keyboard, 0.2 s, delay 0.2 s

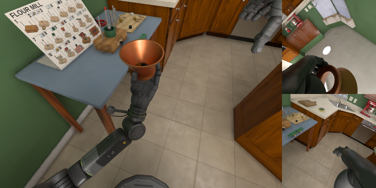R 243 158 302, -24 97 8, 31 0 95, 96, tips 15 -33 110, 21 125 112, 4 127 112, -12 127 108, -29 119 90. L -4 256 304, 0 -100 0, -40 0 -92, 66, tips 15 -7 124, 21 -88 125, 4 -86 125, -13 -83 121, -28 -85 109. Base. Head 4 45. Camera 1292, -1 79 62, 100 1 0

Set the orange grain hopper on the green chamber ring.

R> a41 r6 q1 l2 thumb 0 2 1 middle 0 -1 0 ring 0 -1 1 L> x15
